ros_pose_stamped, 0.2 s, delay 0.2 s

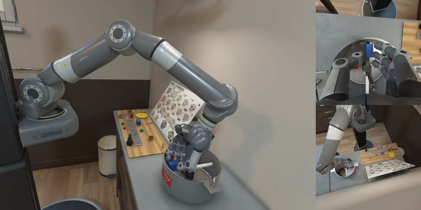R 419 -447 111, -29 24 -92, 34 93 14, 16, tips 0 -17 177, 30 23 178, 0 22 179, -30 24 178. Camera 24 -788 525, 58 73 -36, 80 -59 9
pose: {position: {x: 0.4185, y: -0.4472, z: 0.1109}, orientation: {x: -0.161, y: -0.968, z: -0.099, w: 0.168}}
gripper: {position: 0.0159}
thumb: {thumb_x: 0.0000, thumb_y: -0.0171, thumb_z: 0.1765}
index: {index_x: 0.0303, index_y: 0.0234, index_z: 0.1780}
middle: {middle_x: 0.0000, middle_y: 0.0222, middle_z: 0.1793}
ring: {ring_x: -0.0303, ring_y: 0.0235, ring_z: 0.1780}

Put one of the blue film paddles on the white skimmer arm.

pose: {position: {x: 0.4188, y: -0.4476, z: 0.0990}, orientation: {x: -0.160, y: -0.968, z: -0.098, w: 0.168}}
gripper: {position: 0.0011}
thumb: {thumb_x: 0.0000, thumb_y: -0.0108, thumb_z: 0.1746}
index: {index_x: 0.0303, index_y: 0.0226, index_z: 0.1781}
middle: {middle_x: 0.0000, middle_y: 0.0137, middle_z: 0.1771}
ring: {ring_x: -0.0303, ring_y: 0.0228, ring_z: 0.1781}
